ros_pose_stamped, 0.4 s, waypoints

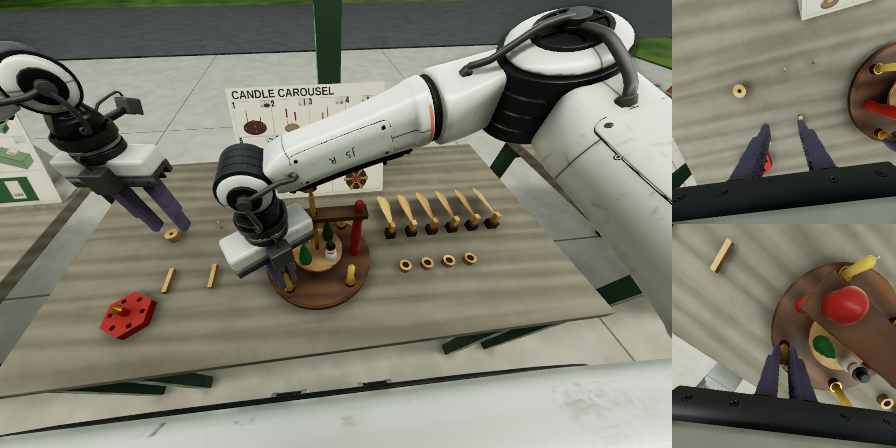R 351 74 76, 0 0 -100, 50 -86 0, 13. L 459 300 146, 0 0 -100, -9 -100 0, 45. Base. Head -6 52. Camera 145 -7 500, 62 -6 -78, -10 -100 0
right_pose: {position: {x: 0.3507, y: 0.0738, z: 0.0755}, orientation: {x: -0.966, y: -0.260, z: -0.001, w: 0.001}}
right_gripper: {position: 0.0125}
left_pose: {position: {x: 0.4589, y: 0.2996, z: 0.1460}, orientation: {x: 0.999, y: -0.044, z: 0.000, w: 0.000}}
left_gripper: {position: 0.0453}
base: {forward: 0.0000, left: 0.0000, turn_left: 0.000}
head: {pan: -0.098, tilt: 0.900}

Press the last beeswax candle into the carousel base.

right_pose: {position: {x: 0.3518, y: 0.0737, z: 0.0980}, orientation: {x: -0.966, y: -0.260, z: -0.001, w: 0.001}}
right_gripper: {position: 0.0275}
left_pose: {position: {x: 0.4317, y: 0.3232, z: 0.1523}, orientation: {x: 0.990, y: -0.140, z: 0.000, w: 0.000}}
left_gripper: {position: 0.0413}
